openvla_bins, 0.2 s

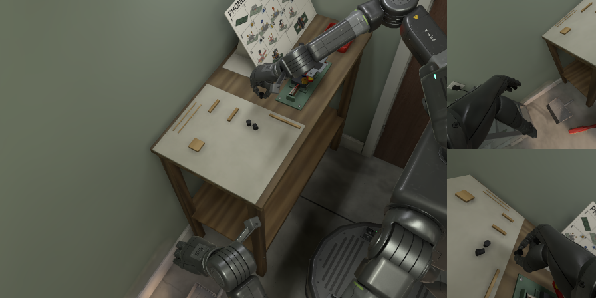R 124 -180 1309, 5 51 86, -84 -45 31, 1, tips 15 34 124, 16 57 125, 7 44 64, -10 41 57, -22 42 51. L -40 267 956, 11 54 84, 82 43 -38, 96, tips 15 12 123, 21 -106 124, 4 -106 125, -13 -107 122, -28 -104 102. Base. Camera 1926, -10 -54 -84

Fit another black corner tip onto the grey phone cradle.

141 103 108 128 128 128 1 128 128 128 128 128 128 128 129 128 128 128 128 128 128 128 128 128 128 128 128 128 255 128 128 128 128 128 128 128 128 128 128 128 128 128 128 128 128 128 128
